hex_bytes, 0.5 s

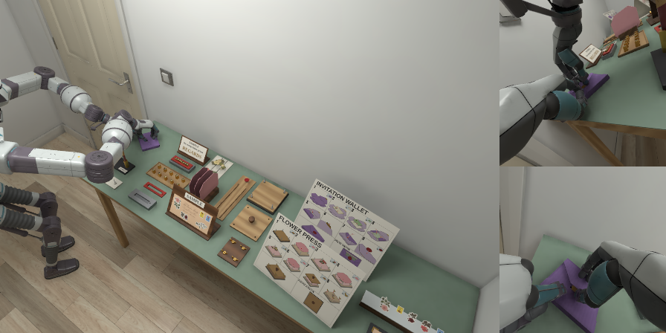R -565 1427 1558, 4 100 4, 80 -6 60, 27, tips 22 34 153, 30 82 155, 6 82 155. L -691 1462 1583, 31 95 0, -95 31 -4, 0, tips 45 -96 117, 39 -136 150, 8 -50 80. Base. Camera 1466, 3 73 68, 100 -4 0

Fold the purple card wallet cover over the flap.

7FC80F8027AD7F57FEC50800800800800800800800800800800800800800800800FFF80080080080C7FF7F4800800800800800800
